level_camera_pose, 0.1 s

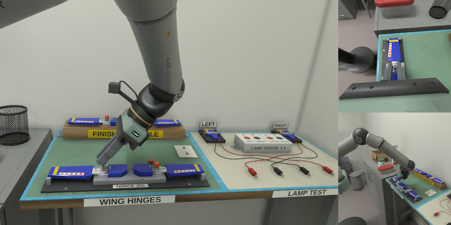R -129 298 549, -61 78 -13, -21 0 98, 11. Base. Camera 356, 3 30 95, 100 -9 0
R468574387439578487479500598011 B500500500

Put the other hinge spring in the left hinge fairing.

R468577387439578487479500598000
